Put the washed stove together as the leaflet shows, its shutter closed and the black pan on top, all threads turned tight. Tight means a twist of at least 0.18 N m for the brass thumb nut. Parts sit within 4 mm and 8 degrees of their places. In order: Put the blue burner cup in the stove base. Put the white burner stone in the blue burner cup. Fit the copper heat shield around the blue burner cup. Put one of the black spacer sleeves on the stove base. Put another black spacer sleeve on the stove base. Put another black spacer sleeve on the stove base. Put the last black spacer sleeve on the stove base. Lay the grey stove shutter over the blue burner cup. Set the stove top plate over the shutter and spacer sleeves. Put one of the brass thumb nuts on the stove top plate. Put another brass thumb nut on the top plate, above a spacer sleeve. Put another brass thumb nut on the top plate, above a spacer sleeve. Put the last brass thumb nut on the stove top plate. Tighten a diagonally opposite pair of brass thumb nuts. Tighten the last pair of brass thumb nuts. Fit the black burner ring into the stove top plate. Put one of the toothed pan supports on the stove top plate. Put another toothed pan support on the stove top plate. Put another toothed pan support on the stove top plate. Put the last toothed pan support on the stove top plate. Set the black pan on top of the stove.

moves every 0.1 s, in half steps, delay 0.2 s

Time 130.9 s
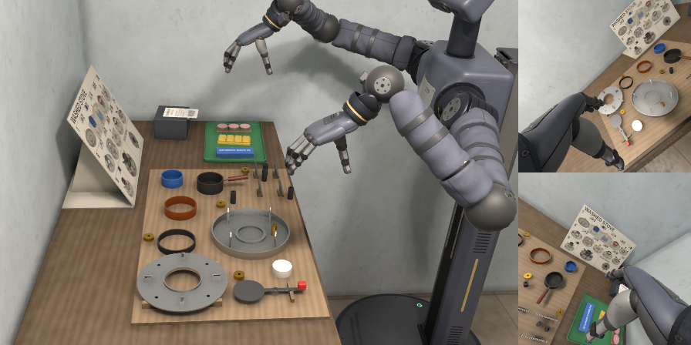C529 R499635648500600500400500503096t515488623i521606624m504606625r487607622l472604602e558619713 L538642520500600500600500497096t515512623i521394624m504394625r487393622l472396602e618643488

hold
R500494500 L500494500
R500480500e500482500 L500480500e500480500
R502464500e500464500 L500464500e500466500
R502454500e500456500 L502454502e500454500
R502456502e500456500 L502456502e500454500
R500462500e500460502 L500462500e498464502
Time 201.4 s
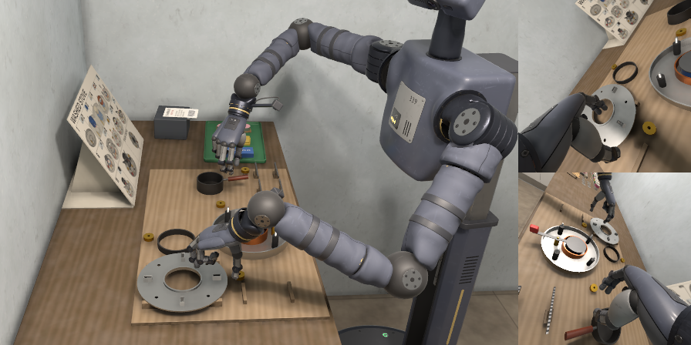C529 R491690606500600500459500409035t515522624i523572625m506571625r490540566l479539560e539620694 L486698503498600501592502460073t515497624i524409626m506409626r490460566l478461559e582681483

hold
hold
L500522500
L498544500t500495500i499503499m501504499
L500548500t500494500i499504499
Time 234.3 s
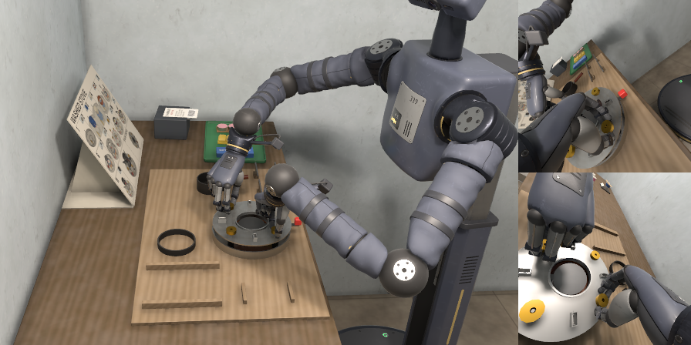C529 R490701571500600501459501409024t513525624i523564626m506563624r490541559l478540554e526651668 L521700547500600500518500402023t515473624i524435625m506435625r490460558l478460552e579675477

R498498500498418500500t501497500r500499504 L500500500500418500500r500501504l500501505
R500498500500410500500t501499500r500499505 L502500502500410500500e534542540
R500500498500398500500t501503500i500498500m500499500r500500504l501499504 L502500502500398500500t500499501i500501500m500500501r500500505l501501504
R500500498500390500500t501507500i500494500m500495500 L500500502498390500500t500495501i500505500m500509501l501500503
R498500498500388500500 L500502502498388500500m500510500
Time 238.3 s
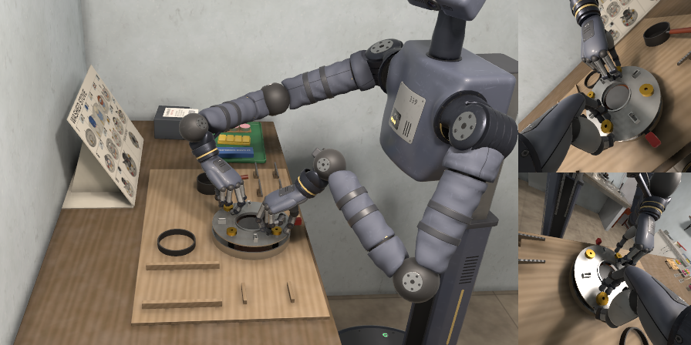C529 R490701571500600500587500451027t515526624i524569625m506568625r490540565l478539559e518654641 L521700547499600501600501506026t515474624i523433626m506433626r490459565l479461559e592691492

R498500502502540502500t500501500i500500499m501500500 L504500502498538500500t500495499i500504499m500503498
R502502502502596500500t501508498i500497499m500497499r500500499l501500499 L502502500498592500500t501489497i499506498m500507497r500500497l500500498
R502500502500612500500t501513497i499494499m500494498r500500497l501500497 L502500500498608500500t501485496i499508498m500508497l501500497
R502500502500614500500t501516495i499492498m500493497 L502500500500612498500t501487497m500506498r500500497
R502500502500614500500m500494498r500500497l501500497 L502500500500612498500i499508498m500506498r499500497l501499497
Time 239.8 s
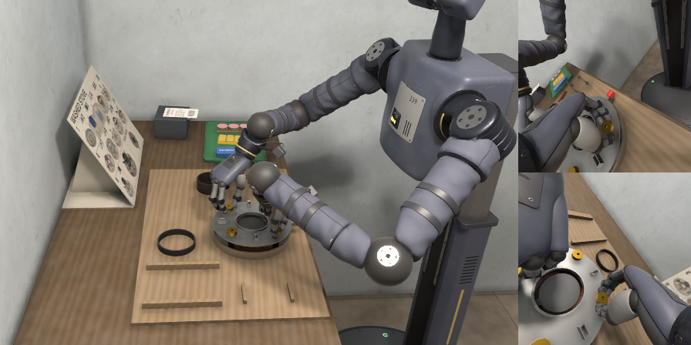C529 R490701571501600499420500440019t514530624i524564625m506564625r490541557l479540552e537673659 L521701547500600500472500404020t515472624i524437626m506437625r490458557l478460552e571670478

R502500500500398500500t499497500i500503500m500504500 L502500500500402500500t500503500i500496500m500497500
R498500500498400500500t499496500i500504500m500504500 L500500500500404500500t500504500i500495500m500496500
R498500500498402500500t500493500i500506500m500506500r500500502l500500503 L500498500500404502500t500506500i500492500m500493500r500500502l501500502
R498500500500398500500t500494500i500505500m500505500r500501505 L502500500500402502500e539544530
R500498498500392500500l501499503 L502500502500398500500r500499504l500499504
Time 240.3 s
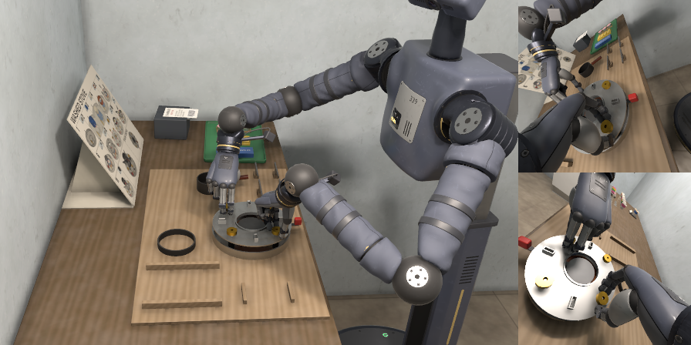C529 R490701571500600500497500400028t514526624i524569625m506569625r490540558l478539553e530663663 L521701547501600500556499417029t515476625i524432626m506432625r490459558l478461553e585676473

R500498498500388498500t501506500i500496500m500496500r500500505l501500504 L500500502500394500500t500493500i500506500m500505500r500501506l500500505
R498500500500388500500t501506500 L498500502498390500500t500493500i500506500
R498500500500388500500i500495500m500495500 L500500502498390500500t500494500i500507500m500506500
R500500498500386500500t500504500i500495500m500495500e470448400 L502500502498390500500t500498500i500502500
R500498498502430500500i500496500m500495500e474442443 L502500502498432500500t500495499i499504499m500503499
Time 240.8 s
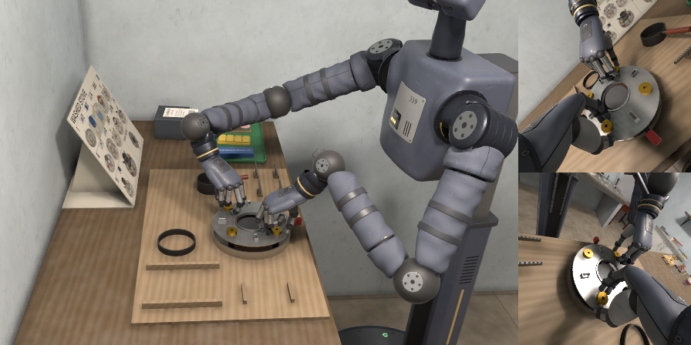C529 R490701571500600500585500447026t515527624i524568625m506568625r490540565l479539559e519656642 L521701547500600501600500503026t515473625i524433626m506432626r490460566l479461559e591689489

R500498502502522500500t500503499i500499499m500499499 L502500502498520498500t501489497i499506498m500505498r500499498l500500498
R500502504502588500500t501508498i499497499m500498499r500501498l500500498 L502502500498586498500t501483495i499509497m500507497r500500497l501500497
R502502502500610500500t502514496i499494498m499496498r500500497 L502500500498608500500
R502500502500614502500t502514496m499494498l501500497 L502500500500612500500i499509498r500500497l501499498
R502500502500614500500t502515496i499494499m500492498r500500497 L500500500502612500500t501487496r500500497l500500498
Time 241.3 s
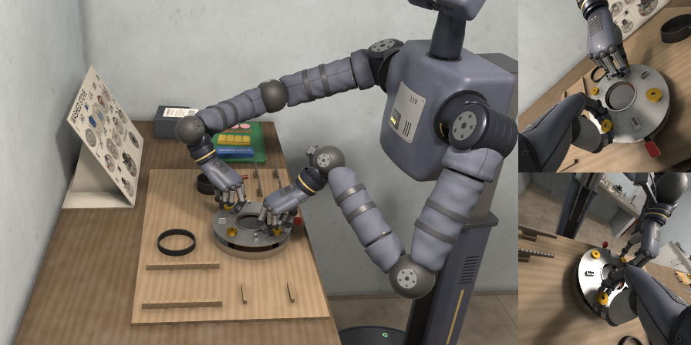C529 R490701571500600501584500446019t515530624i524564625m507565625r490541565l479539558e516650638 L521701547500600500600500501018t515469624i524436625m506436624r490460563l479461557e590692495

R500498500498610500500t502514496m500492497r500500497l501501498e537510590 L500500500502608500500t501488496i498507498l500500498
R500498500498602502500i499493498r500500497l500500498 L500500500502600498500t501489497i498506498m500504499r500500497l500500498
R502500500498596500500t501511497i499495499m500493498r500500497l500500498e537528546 L500498500502594498500t500491497i499505498l500499498
R502500498498598500500l500500498e553572514 L500498500502596500500t500491498m500503499r500499497l500499498
R502500498500602500500m500494498r499501497l500501498e556586486 L498500500502598500500t500492498i499505499l500499498
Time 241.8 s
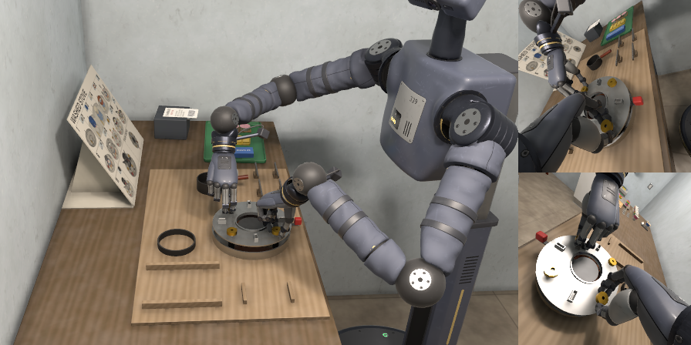C529 R490701571500600501497501400018t515531624i524563625m506564625r491540560l479540555e525655663 L521701547500600499555499416017t516469624i524437625m506436625r491460559l479460554e587678474

R502500500500604500500t502511497i499496499l500501498 L500500502500600500500r499499498
R500500500500606500500t502508498i499497499m499496498 L500498502500602500500r499499499l500499499
R500500500500576500500t502507498i500498499r500501499l500501499 L500498502502572500500
R500498500502532500500 L500498502502530500500r500498499
R502498500502508500500m500496499r500502499l500501499 Lt499493498m501502500
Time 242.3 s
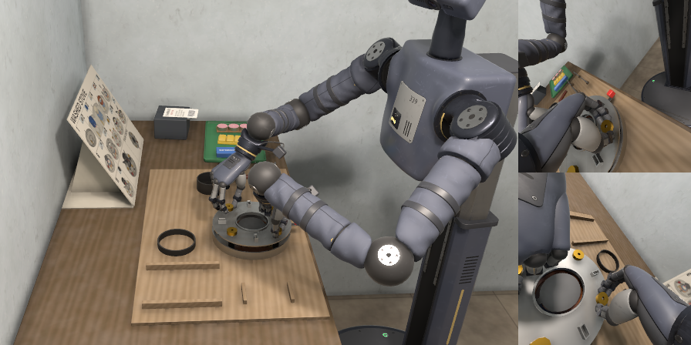C529 R490701571500600499417499444018t514530624i523563625m506564625r490541557l479541552e537672660 L521701547500600500467500406018t516470624i524437625m506437624r490459557l478458551e571668477

Rt501506499 Li499504499
Rt501507499
Lt499494499m500501499
Rt501506498
Rt501505499i499498500 Lt498495499i499503499r500500501
Rt501504499r500500501l501500501
Rm500496499l501499501 Ll500501501
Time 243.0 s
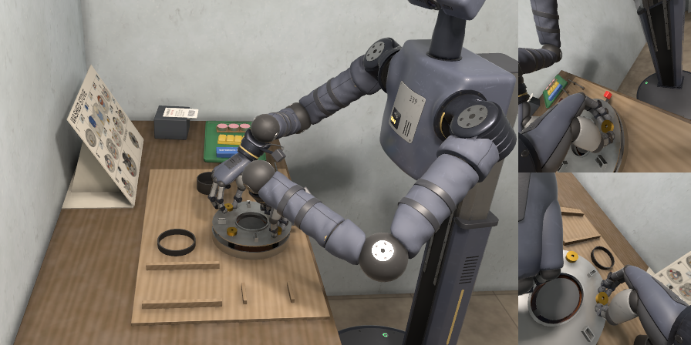C529 R490701571500600500413500451019t515530624i524564625m506565625r490543556l478542551e537674657 L521701547500600500461500408019t515470624i524436625m506436625r490457556l478458551e568667478

Ri500499500r500499502 Lr500501501
Rt501504499m500497498l500499501
R502500500500486500500t501502500m500498499l500500501 L500500500500488500500t499497499i500502499m500501500
R502500500502442500500t500501500i500499500m500499500r500501499l500501500 L500500500498448500500t500499500i500501500m500501500r500499500
R500500502502406500500t500499500i500501500m500501500 L500500500498416500500t500501500i500499500m500499500r500499499
R500500502500398500500t499498500i500502500m500503500l500500499 L502500500500408500500t501502500i500498500m500497500
R500500502498402498500t499496500i500503500m500504500 L502500500502412500500t501503500i500496500m500496500e558530482
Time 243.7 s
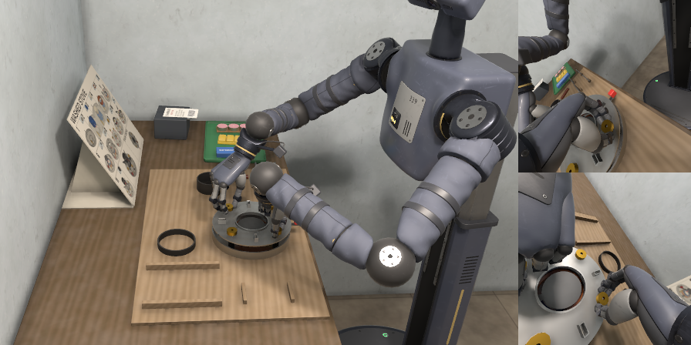C529 R490701571500600501431501427020t516530625i524565626m506565625r490542557l478541552e536672660 L521701547500600499487499401020t514471624i524436625m506436625r490458557l478459552e571669476

R498500502498404498500t500494500i500505500m500505500r500499501l500499501 L502500500502414500500t501506500i500494500m500495500r500500501
R498498500498402500500t500493500i500508500m500506500r500499502l501499504 L502500502500412500500t500507500i500493500m500494500r500500503l500500502
R498500498500398500500m500504500r500497504l501499503 L502500502500408500500r500500504l501503503
R498500498500394500500t500501500i500499500m500499500r500499506l501499506 L500500502500404500500t500499500i500501500m500500501r500503506l501501505e527548545
R498498498500390500500t500507500i500494500m500495500r500499507 L500500502498402500500t500493500i500505500m500504500r500502506l501501506
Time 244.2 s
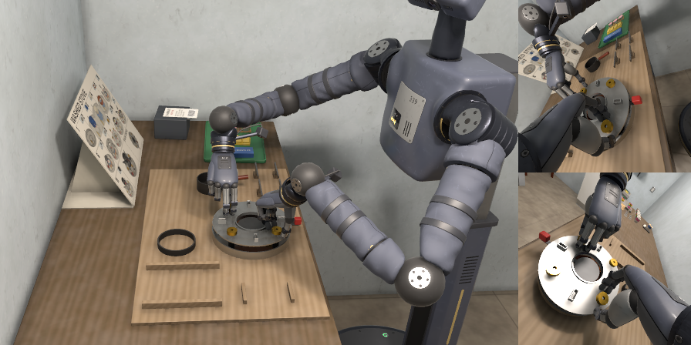C529 R490701572500600501519501402035t515522625i524573626m506572625r490542559l478540554e528662660 L521701547500600500566500425035t515478624i524428625m506428625r490457559l478459553e586676472

R500500500500388500500i500493500 L500500502498400500500t500494500i500505500m500505500
R500500500500388500500t500506500i500493500m500495500 L500500502498398500500t500495500i500505500m500506500l500500502
R500500498500388500500m500495500e470446404 L500502502498400500500t500496500i500505500m500505500
R500498498502448500500t500503499i500497499m500498499e476448459 L502502502498450500500t500498500i500501500m500501500
R498498500502540500500t500508498i499497499m500498499r500500498l500500499 L502500500498530500500t500493498i499503499m500503499r500500499l500500499
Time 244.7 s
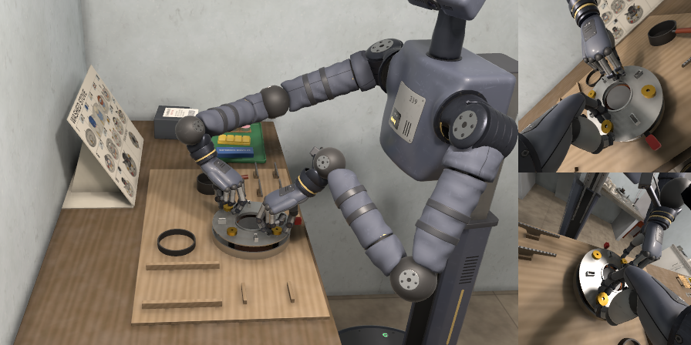C529 R490701571500600499595500468022t515529625i524565626m506567625r490540566l479539559e517654636 L521701547500600501600500510023t515472624i524434625m506434625r490459566l479461560e590689490

R502502502500594500500i499496499r500500497l500500497 L502502500498578498500t501487496i499505498m500506497r500500497l501500497
R502500502500608500500t501509498i499495499m500497499 L502500500498592500500i499506498
R502500502500610500500t503510497i499495498r500500497l501500497 L500500498500594500500t500488496m500506497r500500497l501499497
R502500502500610502500i499494498m500495498r500500497 L500500498502592498500t500487496i499506499r500500497
R502500500500606502500t503509498m500496499r500500497l501501498 L498498500502590500500m500507498l500500498
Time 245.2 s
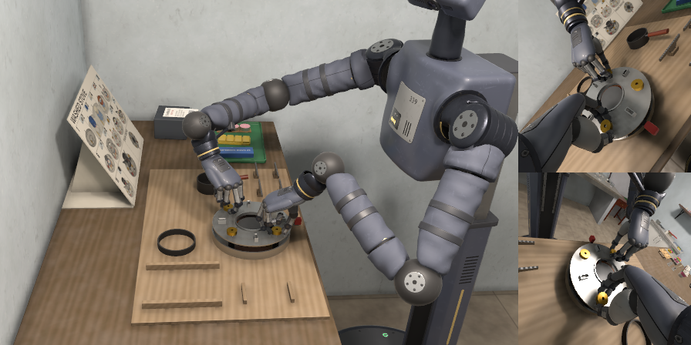C529 R490701571500600501566500425018t513531624i524564625m506565625r490540563l479540557e518652645 L521701547500600499595500468017t516468624i523437625m506435625r490460563l479461557e590687484

R502500500498600502500r500500497l500500498 L498498500502584500500t500486496r500500497l500500498
R502500500498598502500t503510498m500495499l500500498e542534543 L498498500500582500500t499487496m500506498l500500498
R502500498498598500500t503509498m500496499r500501497l500500498e553576508 L498498500500584500500t499488496i500504498m500505498r500499497l500499498
R502500498500600500500t503508498i499495499e552582483 L498498500502584498500t499490497i500503499l500499498
R502500500502606500500t504507498i499496499m500498499l500501499 L498498502502588498500t499491497m500504498r499499498
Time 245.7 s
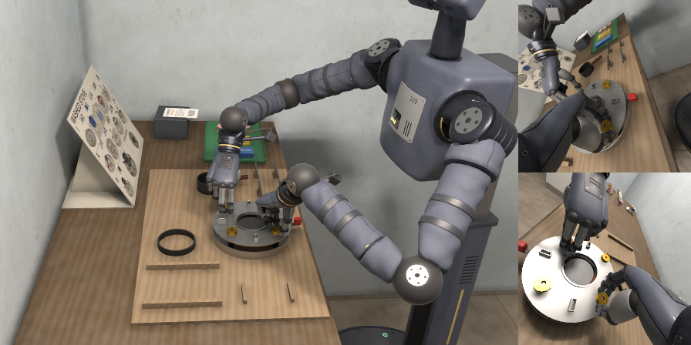C529 R490701571500600500474500403018t514531624i524563625m506564625r491540559l479540553e528658665 L521701547500600499541499409017t516468624i523437625m506436625r491460559l479460553e584675471

R500500498500590502500t502504499i499498499m500499499 L498498502502574500500t499494498i500502499m500503499
R500500498500508502500t500501500i500499500m500499500 L500498502500508500500t500498500i500501500m500501500r500500501
R500500500502430502500t499500500i500501500m500501500r500500501l500499501 L500498502500442500500t500501500i500499500m500499500l500500501
R500500502502402502500t499498500i500503500m500502500 L502498502500418500500t500501500i500498500m500498500
R498500502500400500500t499497500i500504500m500503500 L502500500500418500500t500502500i500496500m500496500
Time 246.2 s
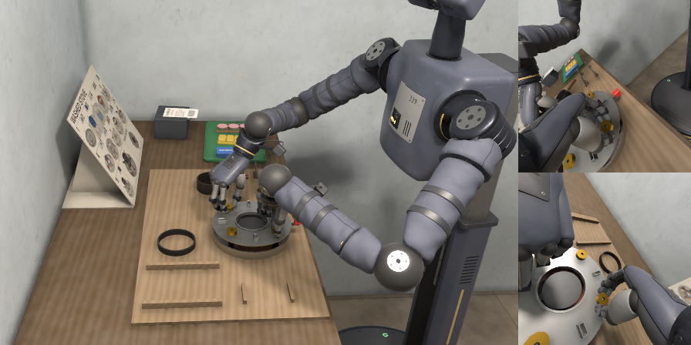C529 R490701571501600500432500427020t515529625i524563625m506565625r491541557l479541552e536671661 L521701547500600500502500400019t516470624i524437625m506435625r490459557l478459552e575669473

R496500502500402500500t499495500i500504500m500504500 L500502500500418500500t500504500i500495500m500496500e540532502
R496500500500400500500t500492500i500507500m500506500r500500503l500500503 L500502500500418500500t500508500i500493500m500494500r500502503l501502503
R498500498500396500500t501494500r499500504 L502500502500416500500l500501504
R500498498498392498500t501500500i500501500m501500500r499500507l500499506 L502498502500410500500t499501500i500499500m500500501r500500506l501502504
R500498498500390498500t501507500i500495500m501496500 L500500502500408500500t499494500i500503501m500504500r500499506l500500504
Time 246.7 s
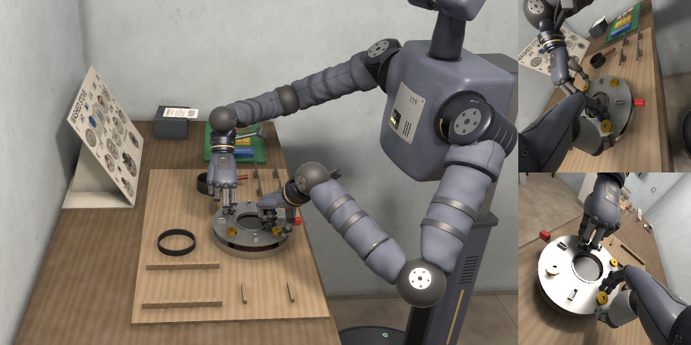C529 R490701572500600501519501402034t514522625i524571625m506571625r491541560l478540554e528662660 L521701547500600500573500431033t516477624i524430625m506429625r490460560l479461554e587677472

R500500498500390500500i500495500 L500500500500408500500i500508501m500505500
R500500498500390500500t500506500i500495500m500496500r500500501 L500500500498408500500t500495500i500504500m500506500
R500500500500390500500i500495500m500496500e474452405 L500502502498408498500t500496500i500505500m500505500
R500498500500448500500t500500499m500496500 L502502502498456498500i499503499m500501499r500500499
R500500500502538502500t500504499i500499500m500499500 L502502502498534500500t501493498i499505499m500503498r500500498l501500499
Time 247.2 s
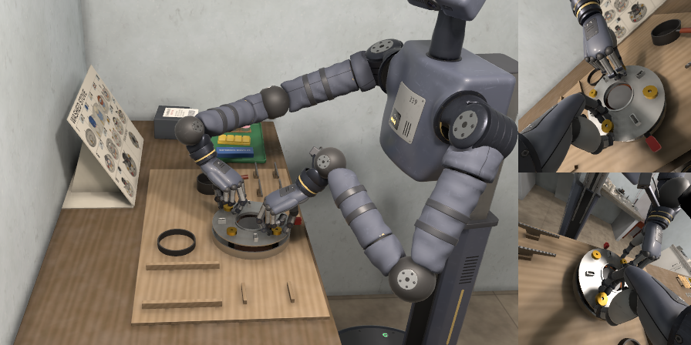C529 R490701571500600499595499468024t515528625i524566625m507567625r490540566l478539559e517654636 L521701547499600501599500512023t515472624i524435625m506434626r491459566l478461559e588689489

R502502502502594502500t501511497i499497499m499498499r500500497l501501498 L502502500498580500500t501487496i499507498m500506497r500500497l501500497
R502500504502610500500t502515496i499495498m499496498e527530603 L502500500498592500500t501486496i499507498r499500497
R502500504500612500500t503514496i499494498r500500497l501501497 L500498500500594500500t500486496i499508498m500507498r499500497l501500497
R502500500500612500500r500500497 L500498500500594498500r500500497
R502498500498608500500i499491498m500495499l501500498 L500498500500590500500r500500497l500500498
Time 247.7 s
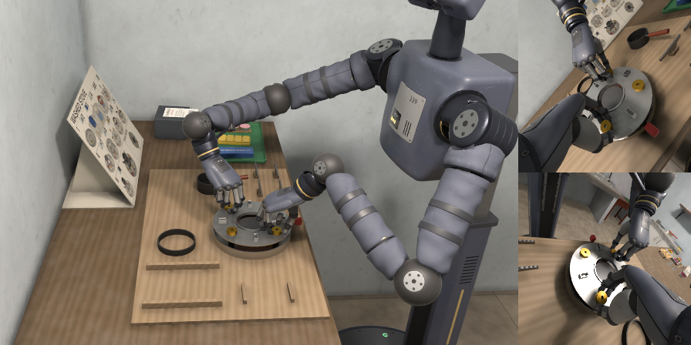C529 R490701571500600501566501425018t514532624i524565625m506564624r490540563l479540558e519655644 L521701547500600499595500469017t516469624i524438625m506435624r490460563l479461556e589685482

R504498498498604502500r500500497l500500498e543526565 L498498500502588500500t499488496i499505498m500505498r500500497l500500498
R504498496498602502500i498492498m500496499l500500498e555560530 L498498500502586498500t499491497i499503499m500504499l500500498
R504500496498602500500t504512497i498494498m500498499r500501497l500500498e565588493 L498498500502586498500t499492498m500503500r500499497l500499498
R502500496500606500500t504510498i499496499m500500499r500501497l500501498e555578476 L498498500502588500500t498492498i500502500m500502500e452478513
R502500496500610502500t504509498i500497499l500501498 L498498500502592500500t498492498l500499499
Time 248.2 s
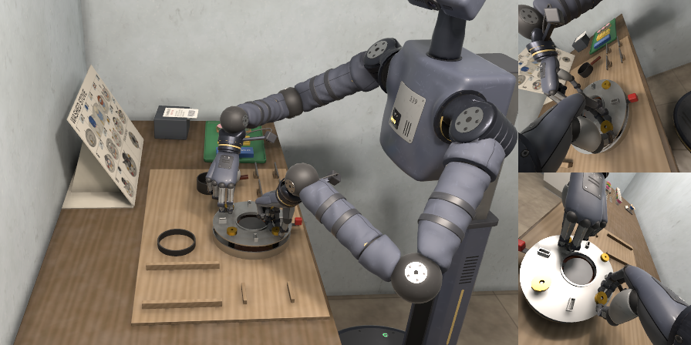C529 R490701572500600501472501404017t513531624i524564625m506562624r490540560l479540554e531664663 L521701547500600499540499408017t516470624i523438625m506436625r490460559l479461553e583673470

R502498496500594502500t504508498r500501498l500501498 L498498502502578500500t498493498m500501499r500499499l500499499
R500498496500552502500m500499500 L498498502502542498500t498494498i500501499l500499499
Ri499495499r500501499l500501499 L498498502502514498500t497495499l500499500
Rt504509498m500498500r499501499 Lr500499501
Lt498492498i499503499m500503499
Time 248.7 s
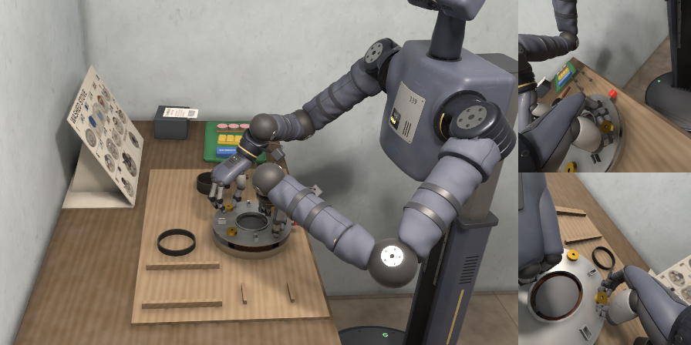C529 R490701572500600500414500449018t513531624i524565625m506564624r490542556l478541551e541679655 L521701547500600500480500402018t516470624i524438625m506436625r490458557l478459551e572668474

R502498496500482500500t503505499i499496499 L498498502498486500500t499494499i500502500m500502500
R502500496500438500500t500501500i500499500m500499500r501500500 L498500502498448500500t500499500i500500501m500501500r500500499
R502500498500404500500t500498500i500501500m500501500 L500500502500418500500t500501500i500498500m500499500r500501499
R500500500500396500500t500497500i500503500m500503500 L502500500500410500500t500502500i500497500m500497500
R500500500500396500500t500496500i500503500m500504500 L502500500500410502500t501503500i500496500m500496500
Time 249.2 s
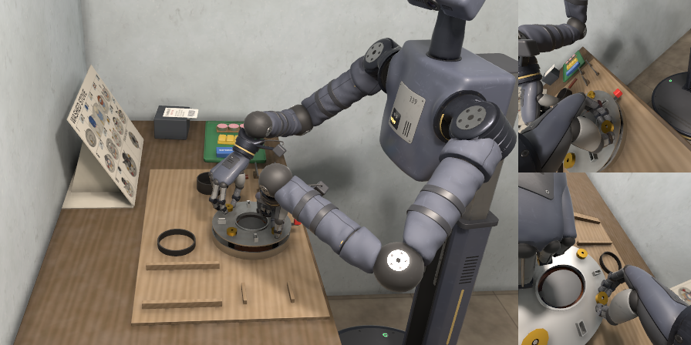C529 R490701571500600500434500425019t514531624i524566626m506564625r490543556l478542551e539676658 L521701547500600499506499400020t515471625i524437626m506435625r490458557l478458552e575669473

R500500500500396498500t500493500i500506500m500506500r500499502l500499501e463470474 L500500500500410502500t501506500i500493500m500493500r500500501l500501501e542534506
R498500502498394498500t501493500i500506500m500506500r499499504l501498503 L500500502500410500500t500506500i500493500r500501504l500500503
R498500500498392500500l501498506 L500500502500408500500m500496500l501502505
R498500498500392500500t501506500i500495499m501496500r500499508l501498508 L500500500500406500500t499493500i500505500m500505500r500501508l501502507
R500500498500390500500t501506500m501496500r500499507 L500500500500406500500t500493500i500505500m500505500
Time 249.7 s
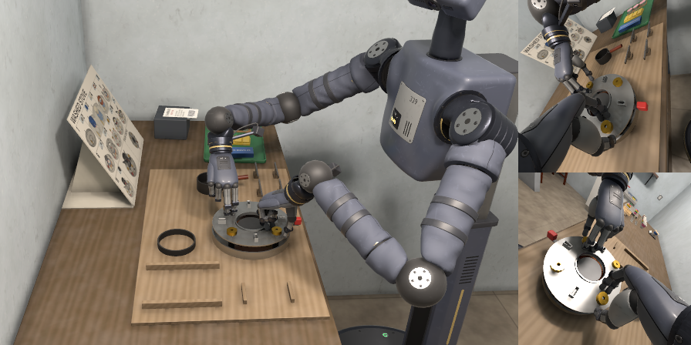C529 R490701572500600500528500404035t514522624i523573626m506572625r490541559l478540553e529666656 L521701547500600500580500440035t515478625i524429625m507428625r491459559l478459554e587677472

R500498498500390500500i500495500m500496500l500500503 L500502500498406500500t500494500i500505500m500505500
R500498498500390500500t500504500i500497500m500496500e463444410 L502502502498406498500t500497500i500504500m500505500
R500500500500412500500i500496500m500496500e469436436 L502500502498424498500t500497499i499502500m500501500
R500500502500494500500t500499500i500501500m500501500 L502500502498494500500t501491498i499504499m500503499r500500498l500500498
R500500500500572502500t500504499i500499500m500500499r500500499l500500499 L502502500498564500500t501485496i499507498m499506498r500500497
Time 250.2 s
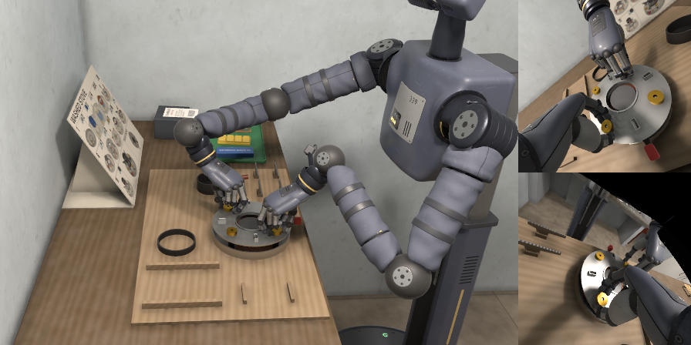C529 R490701571500600500597500475023t515528624i523566625m506566625r490540566l478539560e517654633 L521701547500600501597500523022t515471625i524435625m507434625r490460566l479461560e587689492

R502500502500602500500t501512497i499495499m500495499r500500497l501500497 L502500500498592500500t501485496m499507498l501500497
R502500502500608500500t501517495i499491498m500492498 L500500500498598500500i499507498m500507498r500500497
R500502500500610500500t502516495r500500497l501501497 L498500500500598498500t499488496r500500497l501499497
R500500500500610500500t503516495m499494498r500500497 L500500500502596498500t499489497i499504499m501504498
R502500500498608500500t503515496r500500497l500500498 L500500500502596500500t499491497i499503499r499500497l500500498
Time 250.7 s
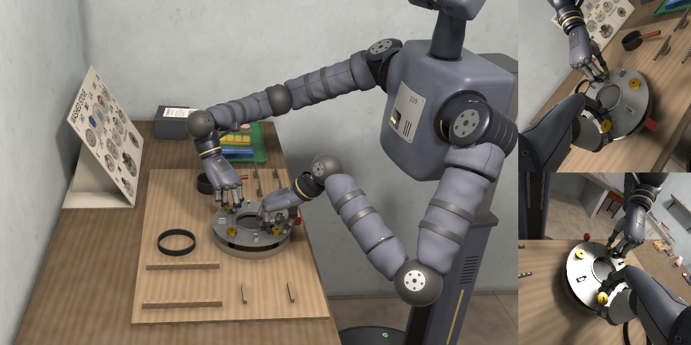C529 R490701571500600501558501418018t514531624i523564625m507564625r490540563l479539557e520657647 L521701547500600499592500462017t516469624i524437625m506436625r491460562l479461556e588683480

R504500500498604502500t503513496r500500497l500500498e553546548 L498500500502594500500t499492498i499502500m500503499l500500498
R502500500500602502500m500495498l500500498e559570514 L498500500502592498500t499493498m500503499r500499497l500500498
R502500500500604500500t503511497i499494498m500496498r500501497l500501498 L498500500502592498500t499492498l500499498
R502500498500606500500t503510498m500496499l500501498e534550480 L498500500500594500500i500502499
R500500498500598500500t503508498i499496499m500497499 L498498502500586500500t499494498m500502499
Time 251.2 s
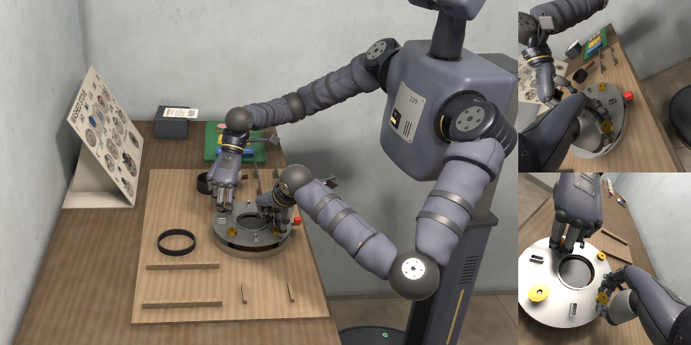C529 R490701571500600501461501408018t514532624i524564625m506564625r490540559l479540554e534668662 L521701547500600500528500404018t516470624i523437625m506435625r490459558l479460553e581670469

R500500500500526500500t501503499i500498500m500499500r500500501l500499500 L500500502500522500500t499498500i500501500m500501500
R500500500500442500500t500500499i500501500m500501500l500499501 L500500502500448500500t500501500i500499500m500499500r500500501l500501501
R500500500502402500500t500499500i500502500m500502500r500499501 L502500500500414500500t500501500i499498500m500497500
R500500500500396500500t499497500i500503500m500503500 L502500500500408500500t501502500i499497500m500496500e554528486
R500500502500398500500t499496500i500504500m500504500 L502500500500406500500t501503500i500496500m500495500
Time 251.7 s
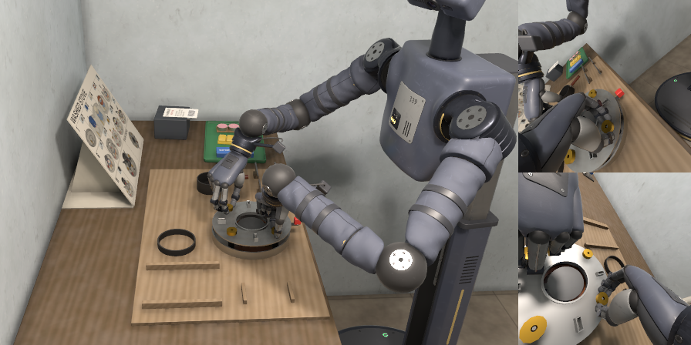C529 R490701571500600500445500416020t515530624i524566625m506565625r490541558l478540553e537673661 L521701547500600500512500401021t515472625i524436625m506435625r491459558l479460553e575667471

R498500502500398500500t500491500i500506500m500506500r500500502l501500502 L502500502500408500500t500507500i500492500m500494500r500500502l500500502
R498500500500394498500 L500500502500408500500l500500503
R498498498500392498500t501501500i500499500m501499500r500500507l501499506 L500502500500404500500t499498500i500502500m500501501r499501507l501501506
R498498498498392500500t501505500i500495500m501496500 L500502500500402500500t500493500m500505501
R500500498498392500500 L502500502498404500500
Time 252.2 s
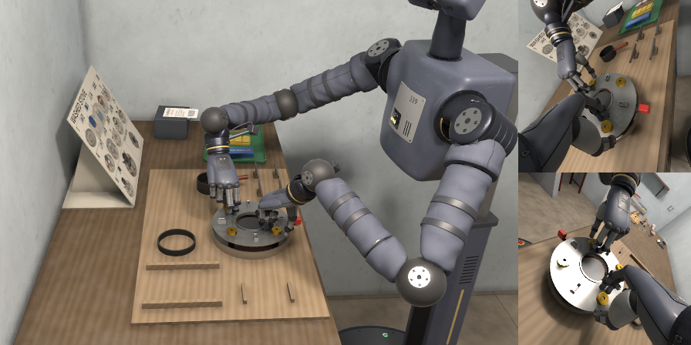C529 R490701572500600501541501409036t514521624i524572625m506572625r490540561l479540555e527663655 L521701547500600500585500447035t515478625i523427625m506427625r491459560l478460555e586676471

R502500498500390500500t500504500i500495500m500496500l500500501 L502500502498404500500t500495500i500505500m500506500l500500501
R500500498502394500500i500496500m500496500e467438412 L500500502498406500500t500498499i500501500m500502499
R498500500502458500500t500503500m500496500e479452474 L502500502498462498500t501493498i500503499m500503498r500500499l500500499
R498500502502546502500t500503500i499500500m500500499 L502500500498540498500t501488497i499504499m500504498r500500497l501500497
R502502504500596502500t501508498i499497499m500498499r500500498l500501498 L500502498498584500500t501485495i499506498m500507497
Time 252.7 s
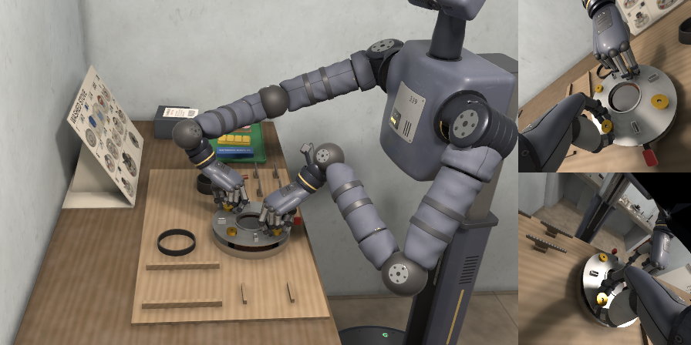C529 R490701571500600500598500481023t515527624i524564625m506565625r490540566l479539560e516651630 L521701548499600501596500529021t515471624i523434625m506434625r490460566l479461560e585689493

R502500502500608500500t501513496i499494498m499495498r500500497l501500497 L500500500498596500500m500506498r500500497l501499497
R502500502500610500500t501513496i499493498m499494498l501500497 L500500500500598500500t499485495i500506498m500507498r500500497
R500500500498610500500t502514496i499492498m500492497r500500497l501500497 L500500500502598500500l501500498
R502498500498608500500r500500497 L500500500502596500500r500499497l500500498
R502498500498604502500m500493498r500500497l500500498e548536557 L498500500500594500500i499505499l500500498
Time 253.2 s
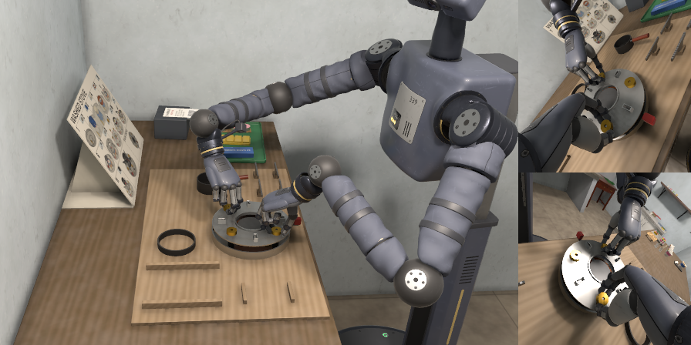C529 R490701571500600501546501411018t514531623i523563625m506564624r490540563l479539557e521656651 L521701547500600499588500452017t516468624i524436624m506435624r490460561l479460555e587681476

R502500498498604502500r500500497l500500498e562570523 L498500500500594498500
R502500498500608500500l500500498e565588491 L498500500502596498500r500499498l500499498
R502500500500610500500t503512496i499494498m500494498r500501497l500501498 L498500500502598498500
R500500500500608500500t503511497i499495498m500495498e536556460 L498500502502598500500
R500498500500580500500t503510498i499495499l500501499 L500498502502572500500t500486496m500506498r500499499l500499499
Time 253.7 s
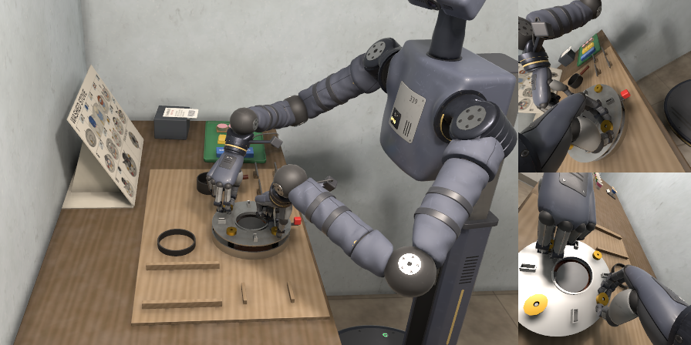C529 R490701571501600500449500414017t514531624i523562625m506564625r491540559l479539553e536670662 L521701547500600499516499401017t516468624i523437625m506435625r490459558l478460553e579668468

R502498500500538502500t502509498r499501499l500501499 L500498504500532500500
Ri499495499 Lt499487496i499504499r500499499l500499499
R502498498502500500500r499501499l500501499 Lr500499499
Rt503507498i499496499m500496499r500502499 Lt499488496m500505498
Rt502506499i500497499m500497499 Lt499489497i500503499
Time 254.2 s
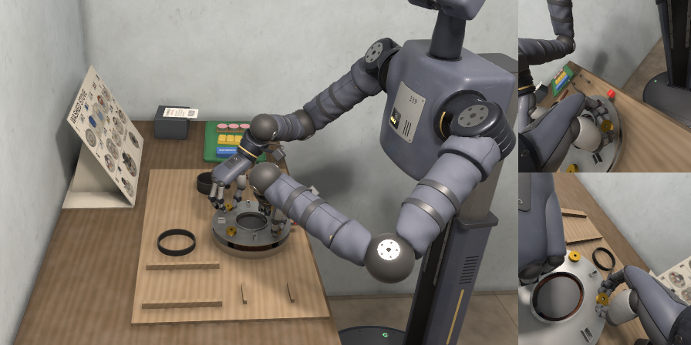C529 R490701571500600499415499447018t514530624i523563625m506564625r490541557l478541551e541679655 L521701547499600500475500403018t516469624i523436625m506435625r490458556l478458551e570664473

R502500500500470500500t501503499i500498499m500498499r500501500 L502500502500476498500t499495498i500502499m500502499
R502500500502424498500t500501500i500501500m500500499r500499500 L502500502500436498500t500501500i499500500m499500500
R502500502502398498500t500499500i500502500m500501500 L502500502498414500500t501501500i500498500m500499500
R500500502498394500500t500497500i500503500m500502500r500499500 L502500500500410500500t501502500i500496500m500497500e552524479
R496500504498394500500t499496500i500504500m500504500 L502500500500410500500t501503500i500496500m500496500
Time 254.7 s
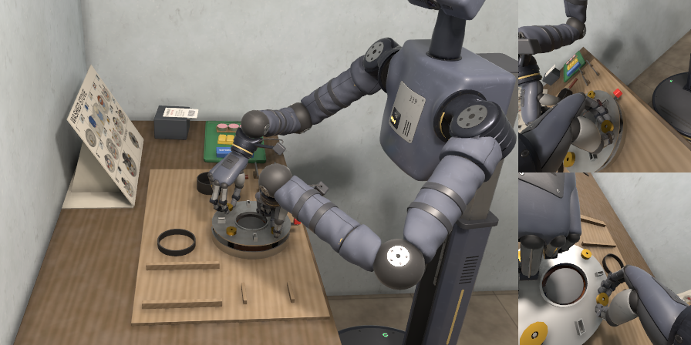C529 R490701571500600501441501419020t514529624i524563625m506565625r490542556l478542551e539675659 L521701547500600500506500400020t515470624i523436625m506434625r490457556l478458551e574665471

R496500504500394500500t500492500i500509500m500507500r500499502l500499501 L500500502500410500500t500508500i500493500m500493500r500502502l500501502
R498500502500394500500r500499506l501498505 L500502502500410500500m500495500r500501504l500501503
R498500500498392498500r500499506l500499504 L500502502500408500500t499505500r500503505l501502506
R498500498500388498500t501506500i500496500m500496500r500499508l501499507 L500500500500406500500t499495500i500507500m500504500r500501508l501502507
R500498498500388500500t501506500i500490500m500494500r500500505 L500500500498406500500t499495501i500509501m500510501
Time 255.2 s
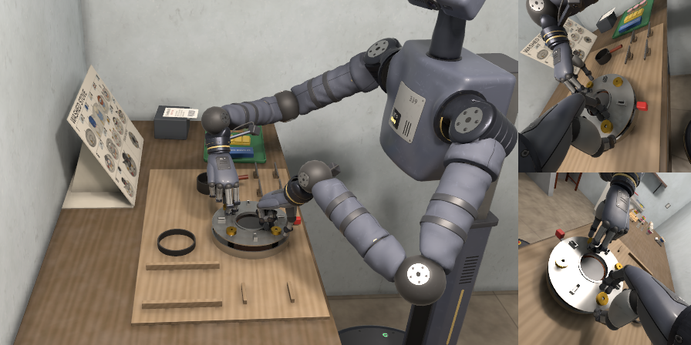C529 R490701572500600501538501407036t514521624i524573625m506572625r490541560l479540554e528664655 L521701548500600500580500440036t516478624i523428625m506427625r490459559l478459553e585673469

R500498498500390500500i500496500m500496500 L500500502498404500500i500503500m500504500
R500500500500390500500t500504500i500495500m500496500e465440412 L502500502498404500500t500496500i500503500m500505500
R500500500500432500500m500496500 L502500502498442500500m500502499
R498500502502522502500t500503500 L502502502498516498500t501493498i500505500m500505499r500500499l500500499
R502502502502588502500t500502499m500500499e516528580 L502502500498572498500t501488496i499507498m500507497r500500497l501500497
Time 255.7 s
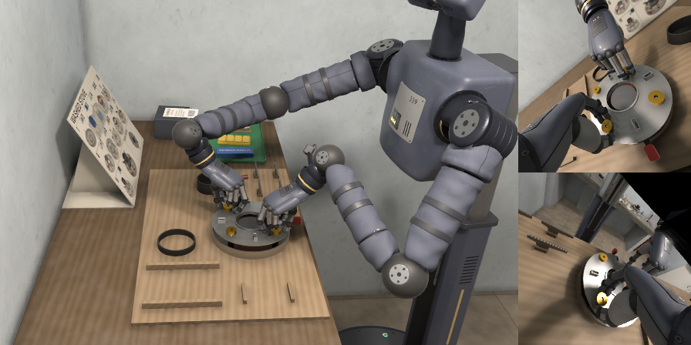C529 R490701571500600500599500484023t515528624i524565625m506566625r490540566l479539559e516652630 L521701548499600501597501522023t515472625i524435625m506434626r490460566l479461560e584686489

R502500504500612500500t501509498i499496499m500498499r500500497l500500498 L502500500498592500500t501486496i499507498m500508497
R502500502498616500500t502515496i499493498m500495498 L502500500500594500500t500488497m500507498r500500497l501499497
R502500502498616500500m500493498r500500497l501500497 L502500500500594500500t500488497i499507498r500500497
R502500500498614500500t502514496i499492498m500492498r500500497 L502500500500592500500r500500497l500500498
R502500498500610500500t502513496r500500497l501500498e549534566 L500500500502590498500t499490497i499505499r500500497l500500498
